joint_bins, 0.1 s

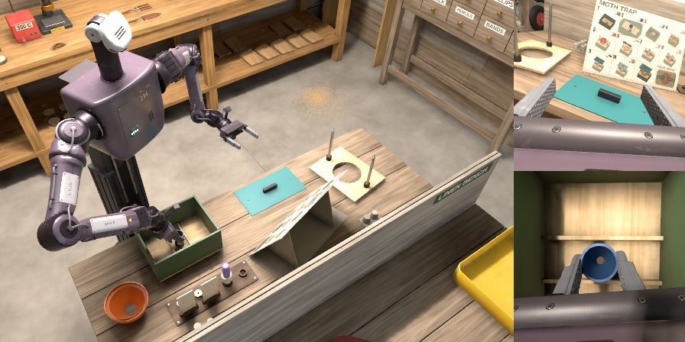R joints 63 55 -120 119 -20 -27 -121, 293 -97 795, 14 40 -91, 94 -34 0, 42. L joints -50 58 -28 84 68 34 -101, 278 436 864, 98 -18 -7, -16 -97 15, 110. Torso joints 799. Base. Camera 1095 -784 2231, -36 58 -73, 85 53 -1

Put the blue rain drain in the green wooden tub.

126 126 127 124 131 129 126 75 128 128 128 128 128 128 128 255 128 128 128 128
